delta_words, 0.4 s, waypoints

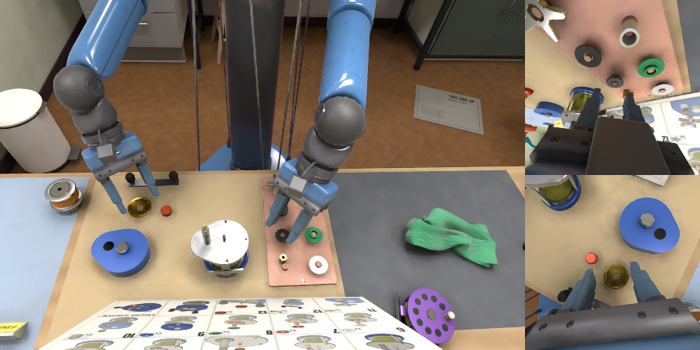R -223 559 366, 28 89 -37, -79 0 -61, 57. L 63 546 300, -32 88 -36, 74 0 -68, 39. Base. Camera 600, 4 79 61, 100 -4 0

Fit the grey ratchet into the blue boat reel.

R left 3 down 22 near 2 tipaway 0 L left 1 down 22 near 2 tipaway 0 B500500500
